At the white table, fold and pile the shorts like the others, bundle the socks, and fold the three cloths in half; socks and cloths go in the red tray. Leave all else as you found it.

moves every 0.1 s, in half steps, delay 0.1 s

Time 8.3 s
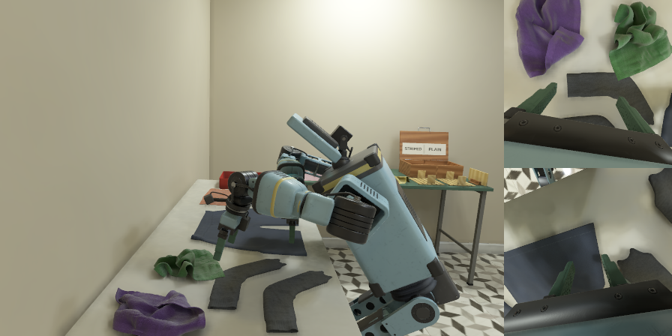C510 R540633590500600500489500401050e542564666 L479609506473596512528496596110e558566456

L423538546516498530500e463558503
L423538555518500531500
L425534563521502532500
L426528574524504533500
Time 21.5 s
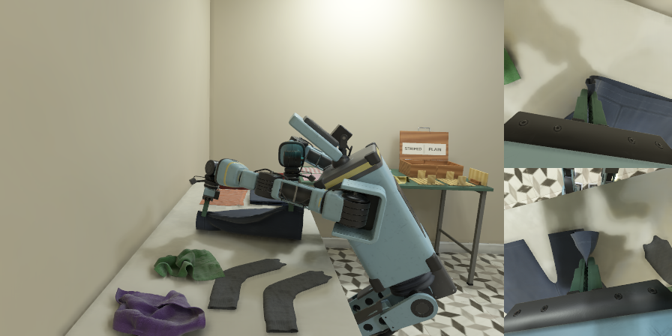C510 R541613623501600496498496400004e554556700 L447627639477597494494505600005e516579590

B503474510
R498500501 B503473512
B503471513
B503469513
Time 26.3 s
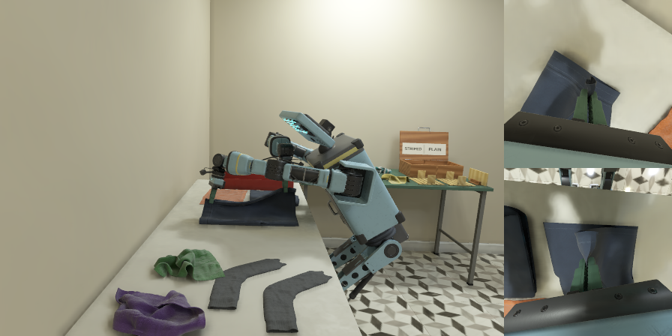C510 R543616712503600491524490403003e531559792 L448628695475596485471507596005e527578664

R504530538489510497500 L501516515493518508500
R503534537487510497500 L501518515491520509500
R503540537487512497500e522532561 L502522517489520510500
R504544534487512497500e525534561 L501522515490520507500
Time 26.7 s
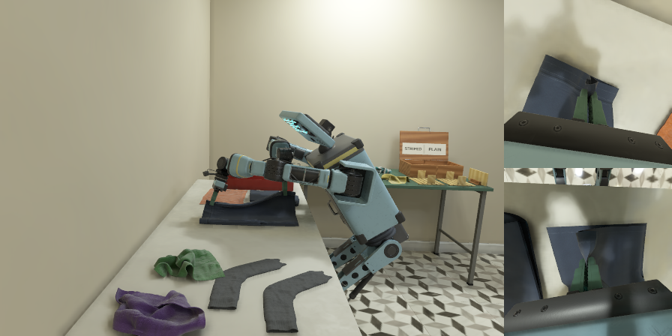C510 R544624720503598482517481403004e534566805 L448632699467593483484512598005e526578660

R504544529486510498500e527540556 L501524515492518506500
R502544526486508498500e527544556 L501524515492516506500
R501546524486508498500e527542549 L502524513491516505500e502502504
R503544519488506499500 L502522513493516504500e497510504
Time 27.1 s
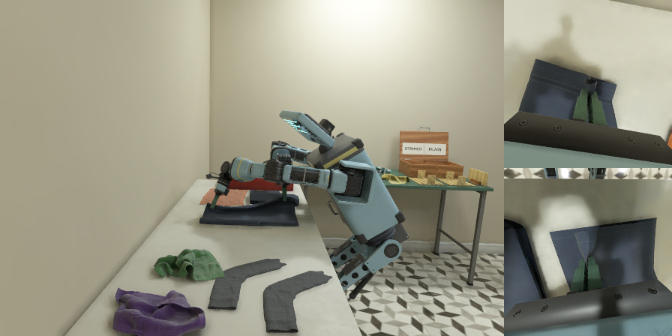C510 R544633726503596471509471405004e540575818 L449638702460590482496518598005e526580659

R501540515491506500500 L500520509493514504500
R501536511491506500500 L499518507493512504500
R501532511492506497500 L501518506495510503500
R501518506495504498500 L502510504
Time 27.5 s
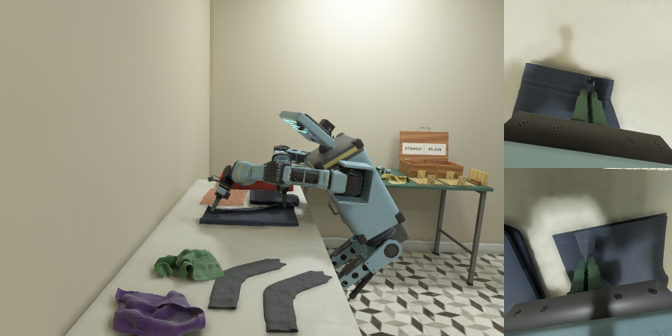C510 R544642729502593464505464407004e545582825 L449642704456588481505524597005e526582660

R501506502 L500504500
hold
hold
hold
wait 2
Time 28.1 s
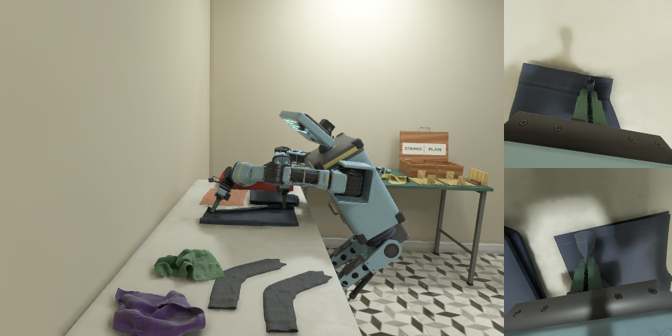C510 R544644730502593463503463407004e547585827 L449643704455587481506524597005e526582660

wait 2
R500500504507500501510 L500500504503502501510
R500500509516500501521 L500500509508500503520
R499498512521500501500 L501498511513500503500
R498498514523500502516 L502498513514500502519
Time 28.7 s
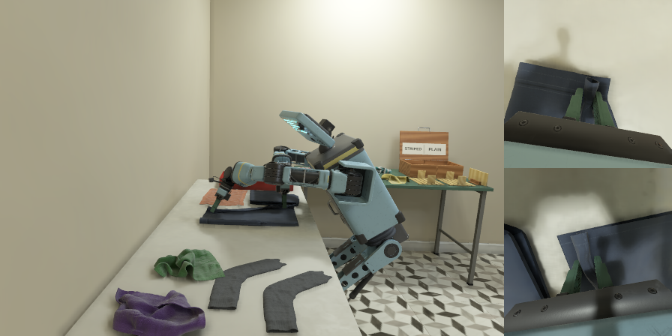C510 R544644731501595470504470405025e545583825 L449643705454588485506520598024e526582659

R499498516526500502500 L501500515516500501500
R499498516526500502512 L501500515516500501512
R499498516522500500500 L502500513513502503500
R500498513518500500500e484476472 L501498511510502502500
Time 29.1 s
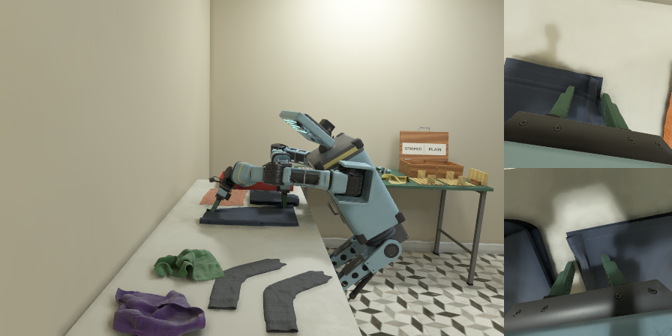C510 R544643735500599488504488401051e540579818 L449643708453588495506509599050e525582655

R499500507512500501500e490484480 L501498506507500501500
hold
hold
hold
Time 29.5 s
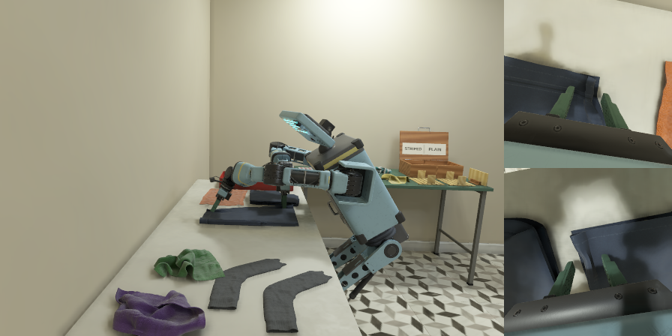C510 R544643736500600495504495400051e537576814 L450642710453588499507505600050e525582653

hold
hold
hold
L499500498
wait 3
R499474503502504499500 L504478503503498496500
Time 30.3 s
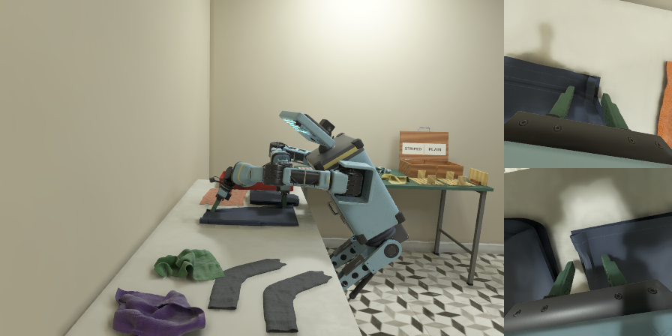C510 R544643736500600495504495400051e537576815 L449642709453588499506505600050e525582653

R497450504506510499500 L507456505506494495500
R496442505507514501500 L513450503506490495500
R494442505507518501500 L513456500506486495500
R492440506504524500500e513456503 L516460496507480492500
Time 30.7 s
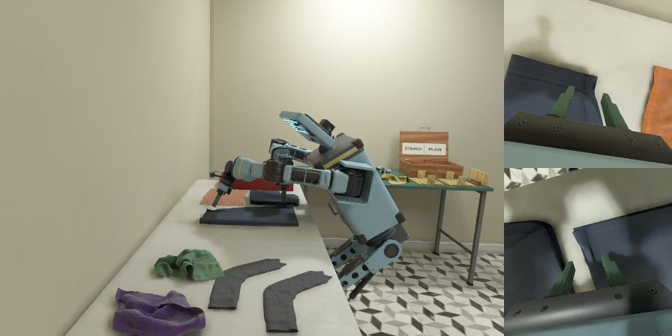C510 R543633737500600499495499400051e538571814 L451634710456590500501501600050e525578652

R489440505502528499508 L520464492506476490508
R487438505500532500500 L522464486503472489500
R483434506500534500500 L527464482504468487500
R481434507500536500500 L529464474504466487500
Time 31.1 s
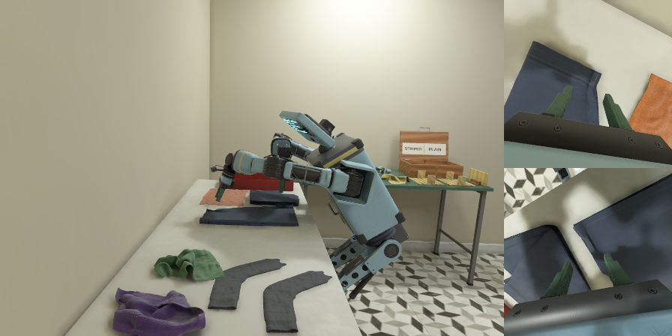C510 R541619738500600500473499404059e541562815 L456626708463593496482498598058e525573652

R480436508502538499509e520462503 L530468467504466487509
R477442507502536499500 L531472464505468488500
R477448507500536500509 L534476460505468488509
R477458507500534500500 L532482457504470487500
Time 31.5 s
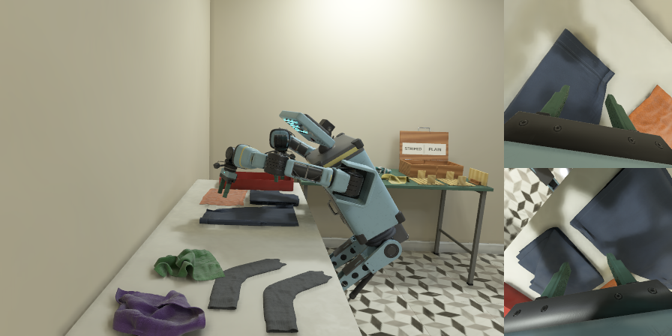C510 R536606740500600500448500415074e545555816 L463619700474596491458497591074e526569647

R476462506500532500500 L531484455504472487500
R476470506500528500500 L531490455503474489500
R478478505501524502500 L529494456503478492500
R480484506503522501500 L526496459503480492500
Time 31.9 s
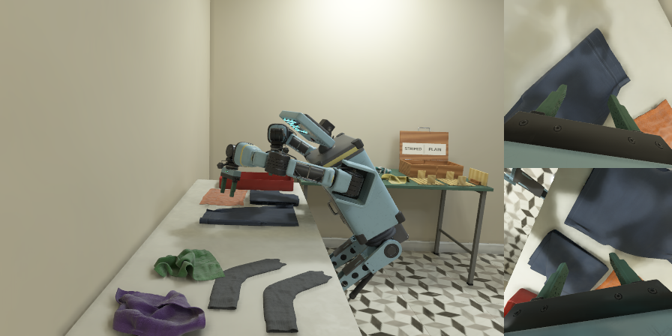C510 R531598741500600499429500429077e547552816 L470616691485598490440498580076e527566638

R482486505502520499500 L522498464503482492500
R488492504500512500500e505492502 L513500477
Re505492502 L504500491
L502498499500500500500
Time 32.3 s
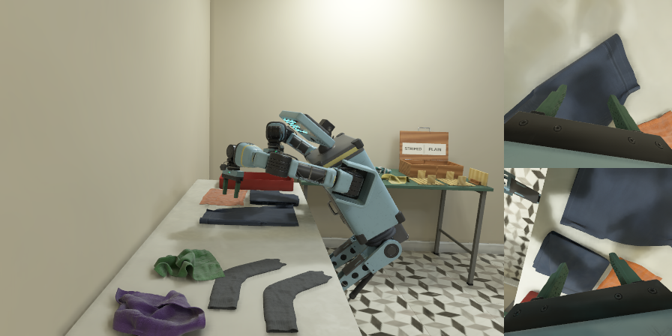C510 R528596742500600500421500438077e548550816 L473616684490599491432500573076e528566630

L500500500
R496502497500502500500 L502502499500498500500
R483510489500508500500 L516502492502492499500
R467520479497514499500 L531502482504484498500e510492463
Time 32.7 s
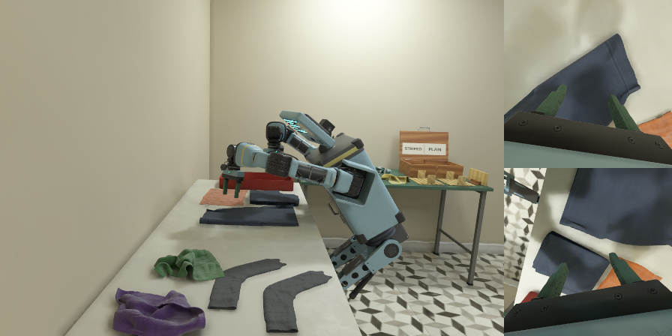C510 R528596742500600500421500439077e548550816 L474616684490599491431500572076e528566630

R457526473497518499500 L537502476505480497500e513492455
R454528472497520499500 L541506474507478496500e513500451
R454534472497522499500 L542510476509474495500e513504451
R453542470496524500500 L544514475509472495500e515506450
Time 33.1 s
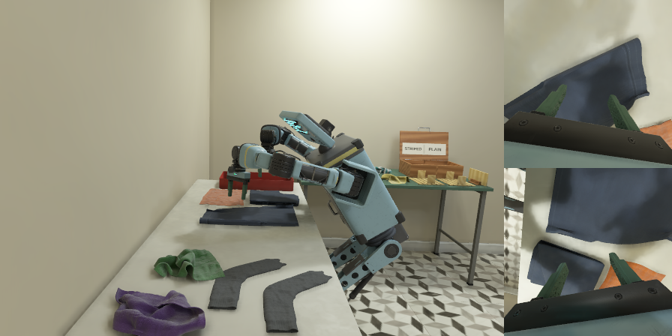C510 R518602736501600498413500451077e543552811 L483617679493600494420498560076e530565621

R453546470496528500500 L544518475509470495500e516506452
R454552472496530500500 L544522475509468495500
R458558475496530500500 L540528477509468495500
R463560476496530500500 L534532483510468497500
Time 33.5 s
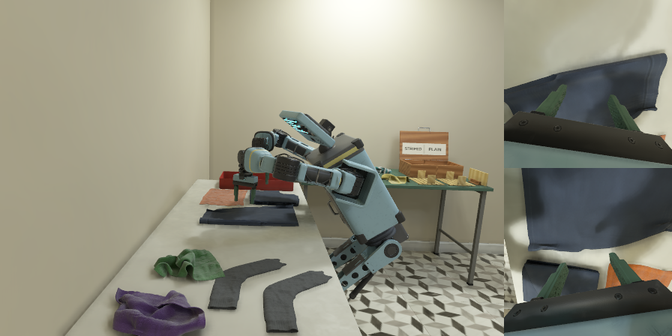C510 R508612730501600494404499470077e538556804 L492621673497600500408498540076e533566610

R470562482496530500500 L527534486512468496500
R477562485496528500500 L521536489511468495500
R486560489497526499500e490522494 L515536494509470495500
R492556493497524499500e494516496 L508536498507472496500
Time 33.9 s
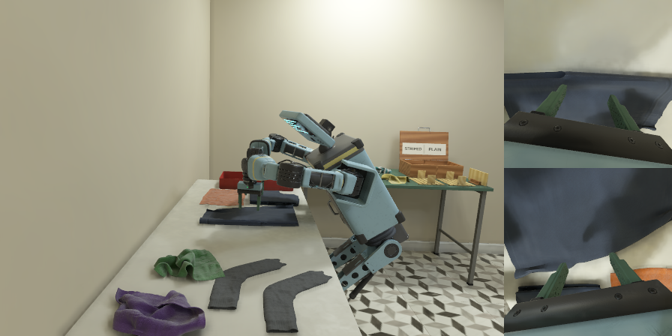C510 R502626726500600491400500492077e533562801 L498629671500600507401499516076e537571601

R496554497497518499500 L506538499505482497500
R500550500497510499500 L502540499502490499500
R500550500 L500546500
R500546500 L500548500
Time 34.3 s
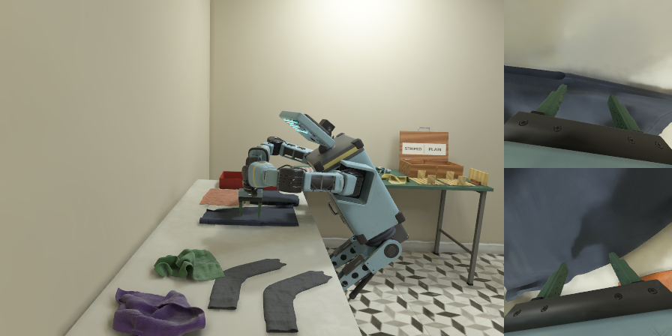C510 R501638725500599489400500504077e532567800 L499637670500600510400500503076e537575599

R500528500 L500530500e498508501
L500510500
hold
hold
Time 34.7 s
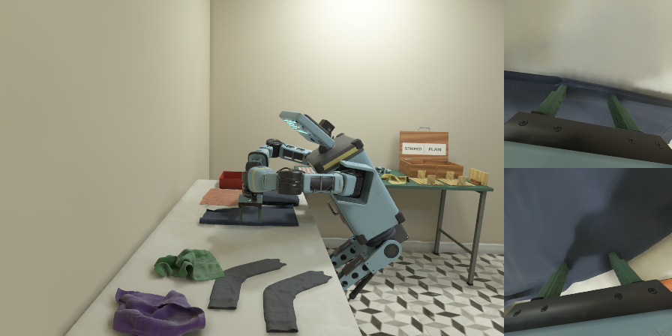C510 R501643725500599489400500504077e531571800 L499643670500600510400500504076e537578599

R500506500 L500506500
R500510500 L500510500
R500514500 L500512500
R500516500 L500514500
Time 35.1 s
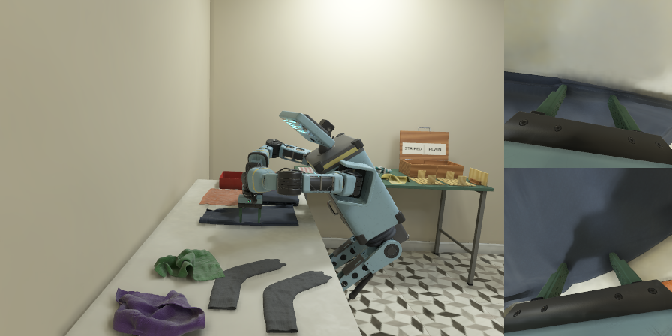C510 R501644725500599489400500504077e531571800 L499644671500600510400500504076e537578599

R500514500 L499516498
R500512500 L501516497
hold
hold
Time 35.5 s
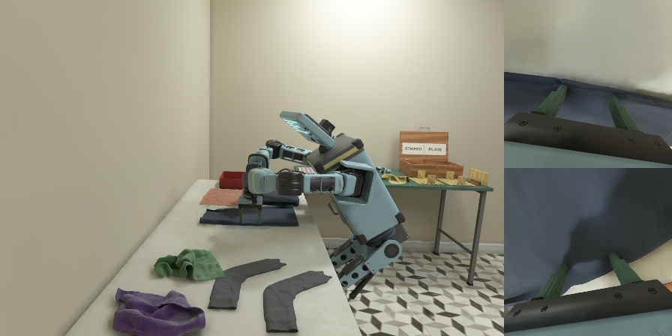C510 R501646725499599489400500504076e530572800 L499645671500599510400499504076e536579600

L500514496
L500514496500500500500
hold
hold
R500510500500500500490 L499510494499500498490
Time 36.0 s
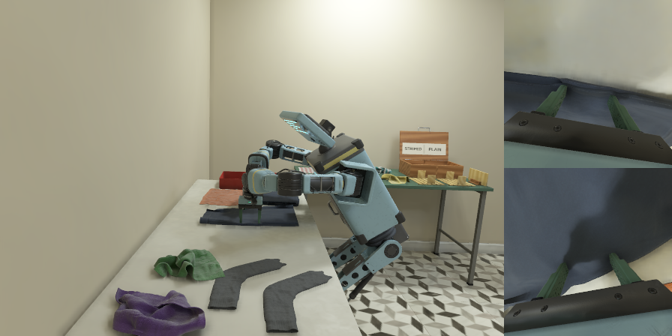C510 R501646725499599489400500504076e530572800 L499645671500599511400500504076e536579599

R500510500500500500490 L499508494499500498490
R500508500501500497490 L500508496498500501490
R500508500501500497493
hold
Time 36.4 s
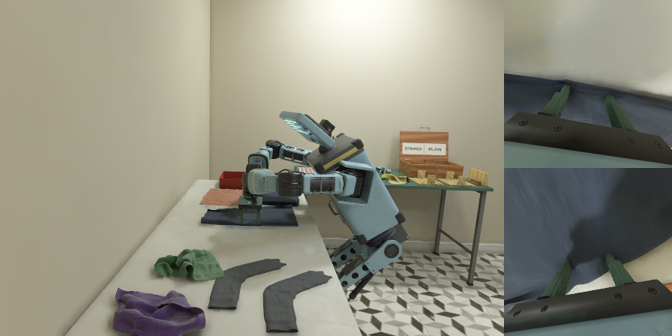C510 R501646725500599489400500504061e530572800 L499645671500599510400500504062e536580599

hold
hold
R501510502500500500493 L499504498500500500490
L499504498500500500490
R501508502 L500502500500500500503
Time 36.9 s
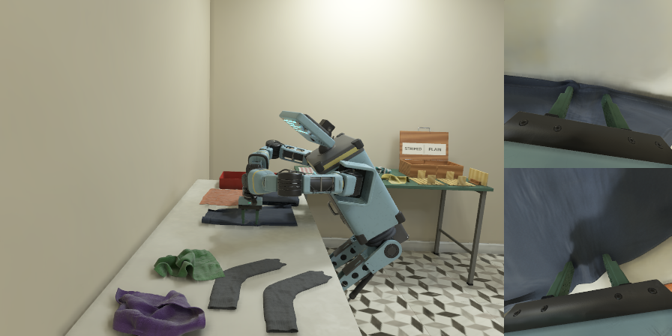C510 R501646725499599489400499504054e530572800 L499645670500599510400500504052e536580599

hold
hold
R501510502500500500492 L500502500500500500490
L500502500500500500490
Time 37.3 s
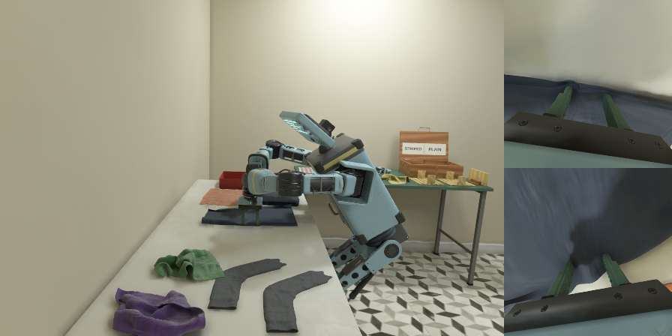C510 R501646725499599489400499504048e530572800 L499645670500599510400500504055e537580599

L498502501500500500494
R501508502501500497500 L497502499500500500504
hold
R500510500500500500494 L500502500500500500490
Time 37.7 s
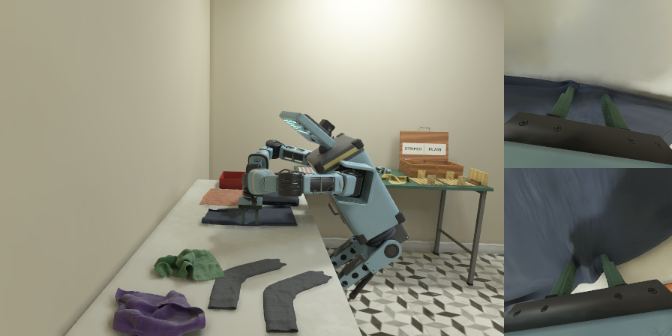C510 R501646725500599489400500504047e530572800 L499645670500599510400500504050e537580599

L500502500500500500490
hold
L498502501500500500503
R501508502502500499490 L498502501500500500494
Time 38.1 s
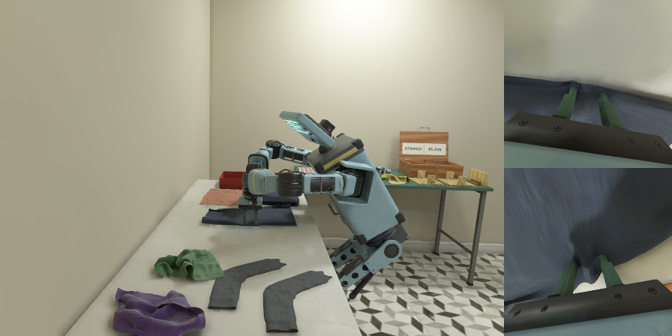C510 R501646725499599489400499504042e530572800 L499645670500599510400500504043e537580599

R501508502502500499490 L498502501500500500490
R501510502500500500503
L500502500500500500503
R501508502499500498493 L500502500500500500494
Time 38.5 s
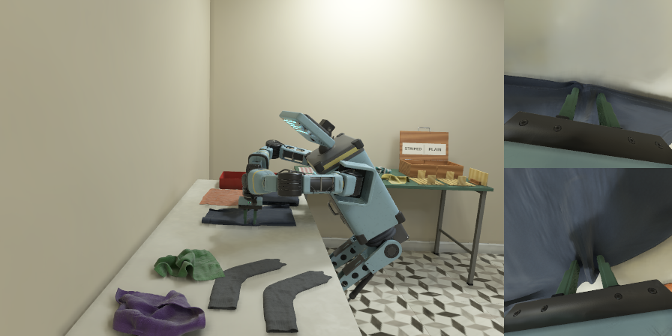C510 R501646725499599489400499504035e530572800 L499645670500599510400500504033e536580599

R501510502501500497490
L497502499500500500490
hold
R500508500500500500503 L498502501500500500504
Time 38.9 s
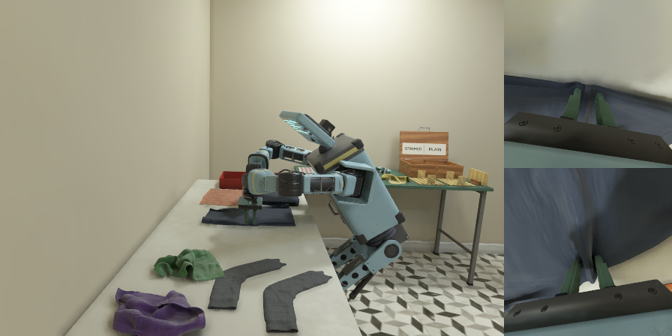C510 R501646725500599489400500504027e530572800 L499646670500599510400500504025e536580599

R500508500500500500494 L500502500500500500496
R501510502500500500490
hold
hold
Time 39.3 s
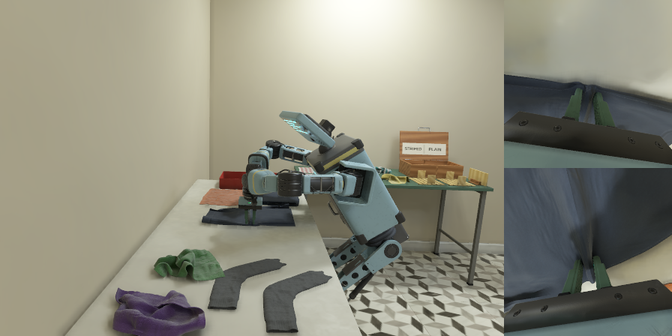C510 R501646725499599489400499504021e530572800 L499646670500599510400500504022e537580599

R500510500501500497493 L498502501500500500490
L498502501500500500490
R501508502500500500492 L498500501500500500494
R501508502500500500492 L499500498500500500494
